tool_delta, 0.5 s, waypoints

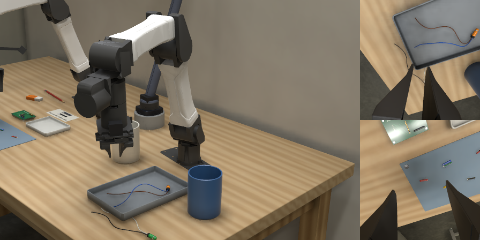R -586 558 1722, -1 100 -9, 57 -7 -82, 75. L -144 538 1175, 2 100 5, 98 -3 19, 20. Camera 681, 0 36 93, 100 -1 0

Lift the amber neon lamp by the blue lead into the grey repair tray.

R500500500 L502502500
